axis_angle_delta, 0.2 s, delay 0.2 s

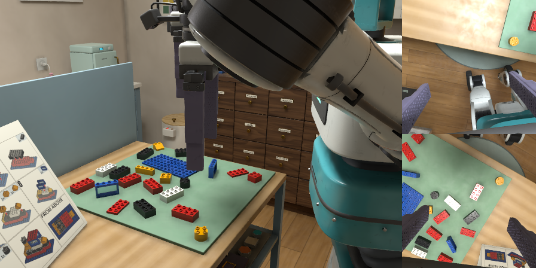R 423 -124 1182, 0 0 -100, 0 100 0, 128. L 339 156 1145, 0 0 -100, 0 -100 0, 128. Base. Camera 246 696 1354, 17 -93 -33, -98 -18 0

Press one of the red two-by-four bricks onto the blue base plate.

right position: 0.1 0.2 -1.9; rotation: 0.00 0.00 -1.00 2.5; gripper: 8.8
base: 0.0 0.0 0.0
